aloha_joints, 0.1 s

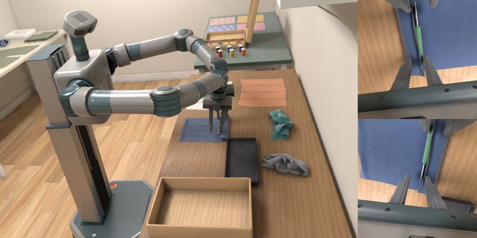R joints 95 21 -101 84 101 -83 -25, 643 -77 43, -10 1 -99, 99 -5 -10, 38. L joints 96 16 -104 81 98 -78 -30, 672 45 39, 0 -1 -100, -100 6 0, 30. Torso joints 607. Base. Camera 711 -1421 895, -15 85 -50, 99 10 -13
[1.684, 0.280, -1.819, 1.410, 1.714, -1.369, -0.529, 0.24, 1.662, 0.359, -1.769, 1.468, 1.764, -1.451, -0.436, 0.30, 0.607, 0.000, 0.000, 0.000]

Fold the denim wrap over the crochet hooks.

[1.687, 0.281, -1.817, 1.413, 1.716, -1.372, -0.528, 0.24, 1.662, 0.360, -1.768, 1.469, 1.764, -1.450, -0.437, 0.30, 0.606, 0.000, 0.000, 0.000]
